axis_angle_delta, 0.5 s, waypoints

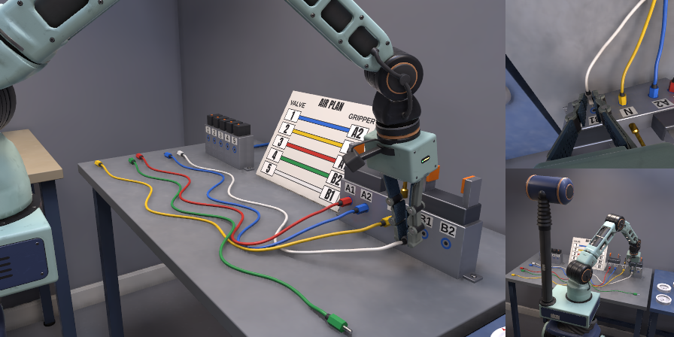R 635 -221 71, 26 0 -97, 1 100 1, 15. Base. Camera 17 -694 422, 52 80 -31, 84 -54 0

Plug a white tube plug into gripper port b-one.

position: 0.9 -0.1 0.2; rotation: 0.35 -0.48 -0.81 0.1; gripper: 0.0
base: 0.0 0.0 0.0
